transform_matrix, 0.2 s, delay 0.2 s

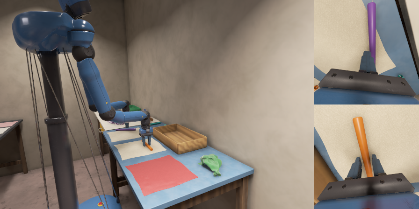R 456 -35 18, 0 0 -100, -100 -4 0, 32. L 400 393 50, 0 0 -100, 65 76 0, 0. Base. Camera 80 -1254 541, 36 92 -17, 93 -37 -4
right matrix: 0.040 -0.999 -0.001 0.456 -0.999 -0.040 0.001 -0.035 -0.001 0.001 -1.000 0.018; gripper: 0.032
left matrix: -0.763 0.646 -0.004 0.400 0.646 0.763 0.004 0.393 0.006 0.001 -1.000 0.050; gripper: 0.000
base: 0.000 0.000 0.000

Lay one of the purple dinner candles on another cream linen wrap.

right matrix: 0.039 -0.999 -0.001 0.456 -0.999 -0.039 0.001 -0.035 -0.001 0.001 -1.000 0.018
left matrix: -0.780 0.626 -0.004 0.398 0.626 0.780 0.004 0.396 0.006 0.001 -1.000 0.049; gripper: 0.014
